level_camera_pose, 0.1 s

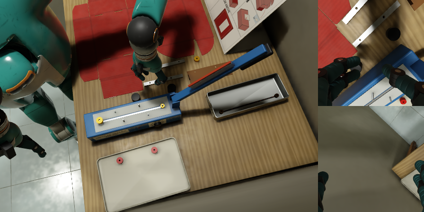R -360 544 50, -23 88 -42, 52 48 71, 126, tips 0 -75 146, 12 74 147, -12 74 147. L -61 707 357, 0 100 -1, 85 -1 -53, 32, tips 0 25 146, 12 -24 146, -12 -24 147. Base. Camera 829, -4 94 34, 100 5 0
R410636263477588458552548571126t500500500i500500500m500500500 L485677339500600499585499447032t500500500i500500500m500500500 B500500500

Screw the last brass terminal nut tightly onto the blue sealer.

R410636262477588458552548571126 L495677347500600499585499447032
